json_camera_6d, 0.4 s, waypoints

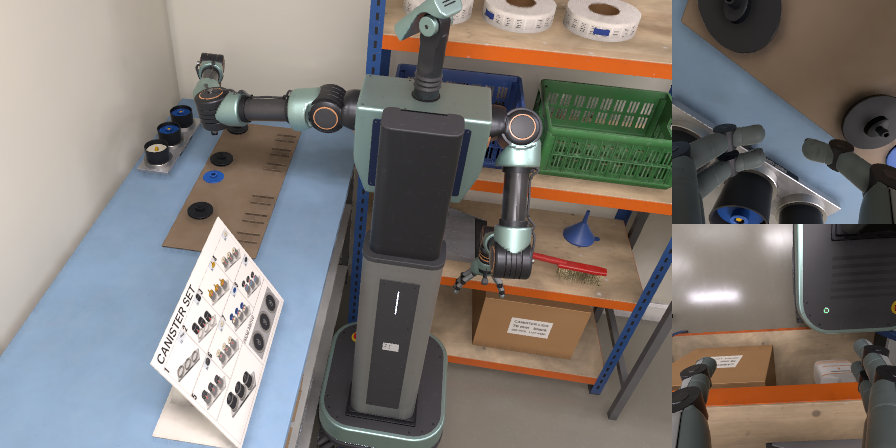R 465 217 2038, -4 75 66, -99 -14 10, 126, tips 0 -75 146, 12 74 147, -12 74 147. L -420 -317 2092, -15 75 64, 44 63 -64, 31, tips 0 24 130, 12 -24 131, -12 -23 131. Base. Camera 2070, 3 -75 -66
{"right": {"position": [0.465, 0.217, 2.038], "rotation": [-0.168, 0.649, -0.742, -0.985, -0.137, 0.103], "gripper": 0.126, "thumb": [0.000, -0.075, 0.146], "index": [0.012, 0.074, 0.147], "middle": [-0.012, 0.074, 0.147]}, "left": {"position": [-0.420, -0.317, 2.092], "rotation": [0.885, -0.182, 0.429, 0.440, 0.632, -0.638], "gripper": 0.031, "thumb": [0.000, 0.024, 0.130], "index": [0.012, -0.024, 0.131], "middle": [-0.012, -0.023, 0.131]}, "base": [0.000, 0.000, 0.000]}

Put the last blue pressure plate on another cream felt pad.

{"right": {"position": [0.465, 0.217, 2.039], "rotation": [-0.167, 0.648, -0.743, -0.985, -0.137, 0.103], "gripper": 0.126, "thumb": [0.000, -0.075, 0.146], "index": [0.012, 0.074, 0.147], "middle": [-0.012, 0.074, 0.147]}, "left": {"position": [-0.420, -0.318, 2.095], "rotation": [0.885, -0.182, 0.429, 0.439, 0.632, -0.639], "gripper": 0.031, "thumb": [0.000, 0.024, 0.130], "index": [0.012, -0.024, 0.131], "middle": [-0.012, -0.024, 0.131]}, "base": [-0.024, -0.008, 0.000]}
